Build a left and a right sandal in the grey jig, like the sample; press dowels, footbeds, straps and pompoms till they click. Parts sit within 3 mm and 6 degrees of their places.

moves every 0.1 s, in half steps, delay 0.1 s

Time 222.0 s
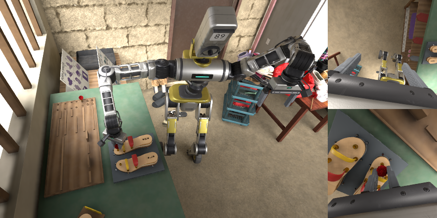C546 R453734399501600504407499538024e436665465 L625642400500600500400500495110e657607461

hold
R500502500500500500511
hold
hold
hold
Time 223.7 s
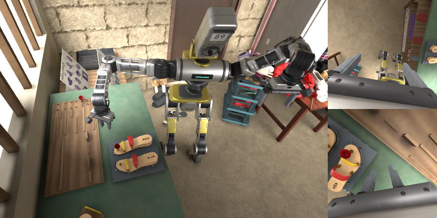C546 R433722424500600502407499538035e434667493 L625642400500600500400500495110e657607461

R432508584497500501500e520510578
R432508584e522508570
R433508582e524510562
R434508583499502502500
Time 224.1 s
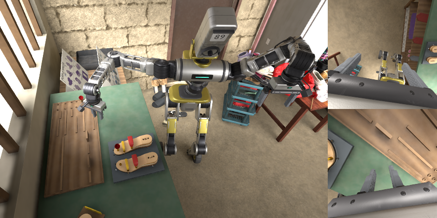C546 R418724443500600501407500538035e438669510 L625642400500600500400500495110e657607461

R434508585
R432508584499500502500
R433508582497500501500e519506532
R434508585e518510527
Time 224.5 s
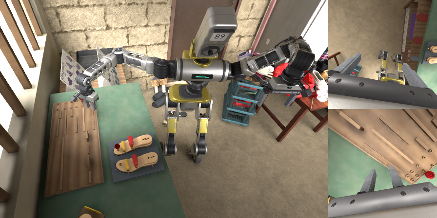C546 R403726462500600499408500538035e443669521 L625642400500600500400500495110e657607461

R434508585e511506517
R433508582499500502500e508502511
R433508582e504500505
R434514583499500502500e499500497
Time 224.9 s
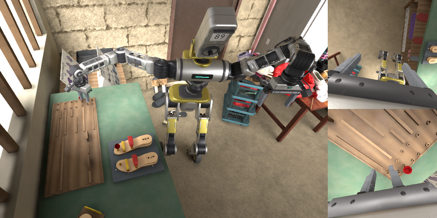C546 R388728481499600498408500539035e445671525 L625642400500600500400500495110e657607461

R440518577497500501500e491508486
R455524556
R472528533
R486518513
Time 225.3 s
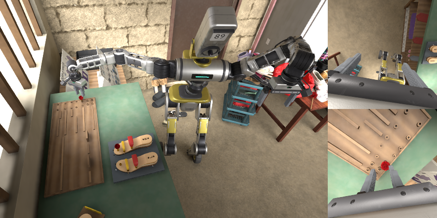C546 R376733495500600496408501539035e444672523 L625642400500600500400500495110e657607461

hold
hold
hold
hold
R500516500
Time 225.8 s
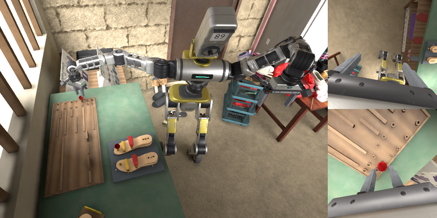C546 R375734496499600497408501539035e444673522 L625642400500600500400500495110e657607461

R500532500
R501534498
R501526498
R500514500
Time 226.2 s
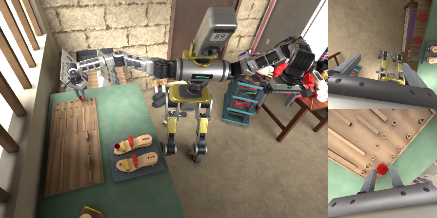C546 R375739496499600497408501539035e443675521 L625642400500600500400500495110e657607461

hold
hold
hold
R500500500500500500477
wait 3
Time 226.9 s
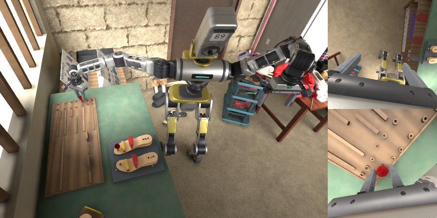C546 R375741496499600497408500539035e443676521 L625642400500600500400500495110e657607461

hold
hold
R500492500
R500480500
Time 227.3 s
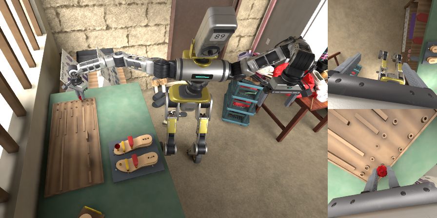C546 R375741496499600497408500539024e443676521 L625642400500600500400500495110e657607461

R506470492
R516464477
R532466456e510494516
R547474432
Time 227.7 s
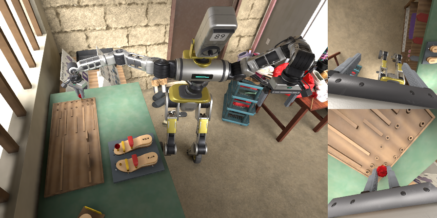C546 R378734493499600497408500539024e444673523 L625642400500600500400500495110e657607461

R555482420
R558490418500500500500
R559494416e495502493
R560496414e491502486
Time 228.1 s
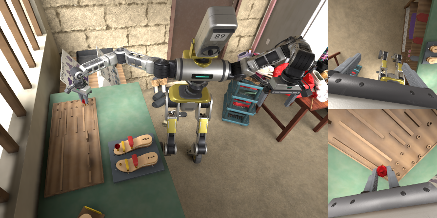C546 R390730475498600497408499539024e445671525 L625642400500600500400500495110e657606461

R560498414e488502480
R559498416e484498474
R558496415e483498468
R558496418e480500460
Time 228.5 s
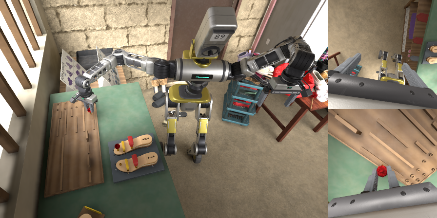C546 R404730456498600497408500539024e443672520 L625642400500600500400500495110e657607461

R558496418e478496455
R559496416e477494448
R558496415e478496442
R558496415
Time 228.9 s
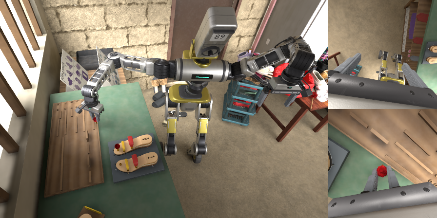C546 R417729437498600497408500539024e438671510 L625642400500600500400500495110e657607461

R559496416
R559498416
R559496416
R558496418
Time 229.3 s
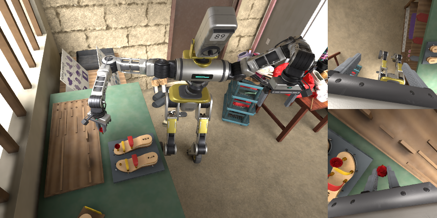C546 R430728419499600497408500539024e434668495 L625642400500600500400500495110e657607461

R558496418
R559496416
R558496415500498500500
R558496415
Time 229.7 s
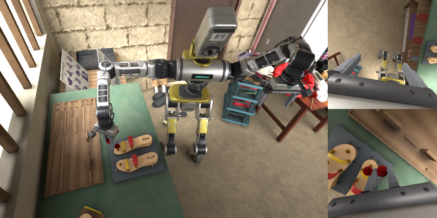C546 R444727400499600497408500538024e434664475 L625642400500600500400500495110e657607461

R558500418e527482413
R557504419
R547510432
R532520456
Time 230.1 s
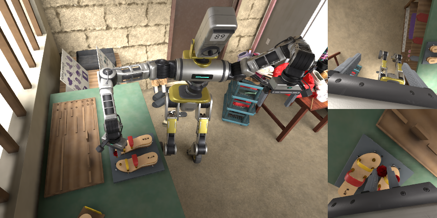C546 R457728382499600497407500538024e440661455 L625642400500600500400500495110e657607461

R514518478498500499500
R505508491
hold
hold
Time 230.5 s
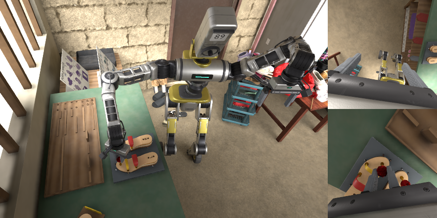C546 R460731378499600497407500538024e443661448 L625642400500600500400500495110e657607461

hold
R499508502498500499500
R501514503
R502510501498500499500
R500502500
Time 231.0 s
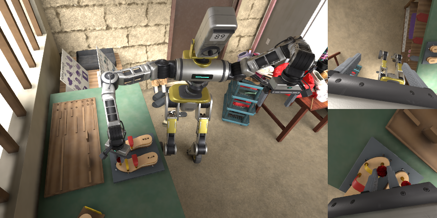C546 R460732378499600496407501538024e443662448 L625642400500600500400500495110e657607461

hold
hold
R498502499
R498504499
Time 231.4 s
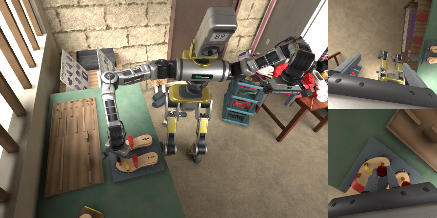C546 R460733378500600496407501538024e443662448 L625642400500600500400500495110e657607461

R500508500
R500512500
R499522502502500501500
R497528505504500502500
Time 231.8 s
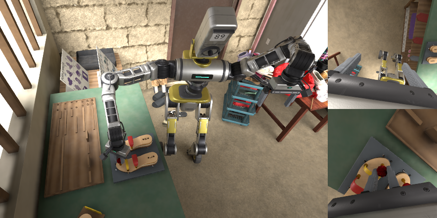C546 R460734378500600496407501538024e443662448 L625642400500600500400500495110e657607461

R494540508504500500500
R493548510507500499500
R492550512
R493546510
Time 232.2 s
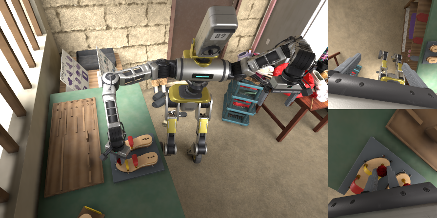C546 R460735378500600496408501538024e443663447 L626642401500600500400500495110e657607461

R497526505502500501500
R499506502500500500500
R500502500
hold
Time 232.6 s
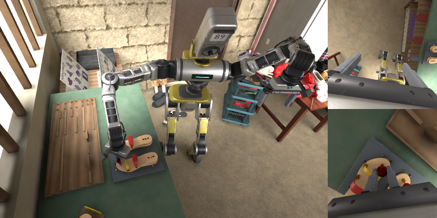C546 R460735378500600496408501538024e443663448 L625642400500600500400500495110e657607461

hold
hold
R500502500500500500510
hold
hold
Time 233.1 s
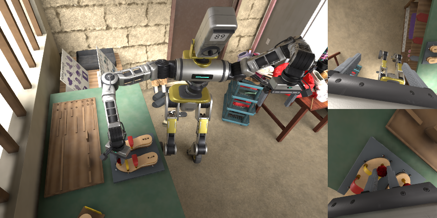C546 R460735378499600496408501538033e443663448 L625642400500600500400500495110e657607461

hold
R500496500
R500484500
R500468500
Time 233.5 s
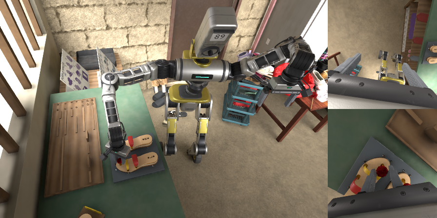C546 R460734378499600496408501538034e443663448 L625642400500600500400500495110e657607461

R500446504
R497428514
R492424537
R485432560
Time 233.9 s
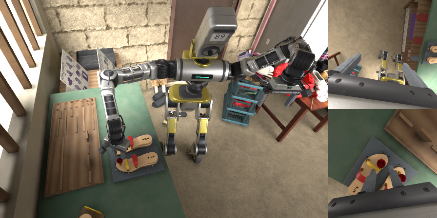C546 R459721380499600495408501538034e441660451 L625642400500600500400500495110e657607461

R480448578
R479464588
R479474593
R480480595
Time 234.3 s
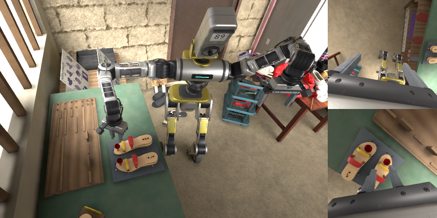C546 R455710398499600495408501538034e435661467 L625642400500600500400500495110e657607461

R479488597
R477490596e501534590
R478494595e507540587
R479498593
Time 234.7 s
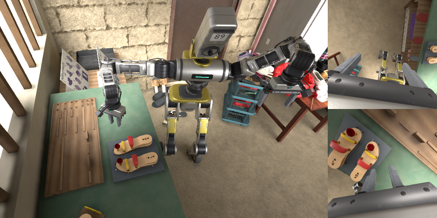C546 R450707419499600495408501538034e433667487 L625642400500600500400500495110e657607461

R482500578
R488500559e514502559
R492502532e508490536
hold
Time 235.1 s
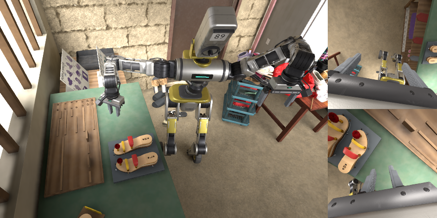C546 R446707434499600495408501538034e436673504 L625642400500600500400500495110e657607461

R500500500
hold
hold
hold
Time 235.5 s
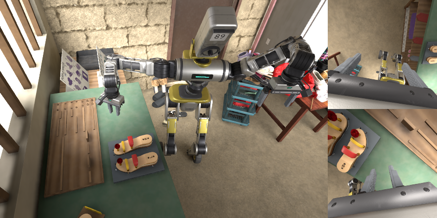C546 R446707435499600496408501538034e437672506 L625642400500600500400500495110e657607461

hold
hold
hold
hold
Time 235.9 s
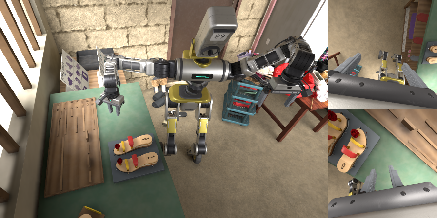C546 R446707435499600496408501538034e437672506 L625642400500600500400500495110e657607461

hold
hold
hold
hold
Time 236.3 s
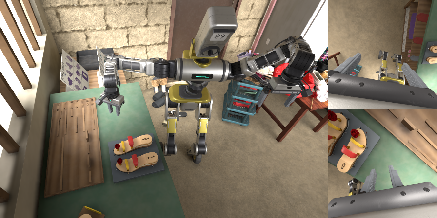C546 R446707435499600496408501538034e437672506 L625642400500600500400500495110e657607461

done
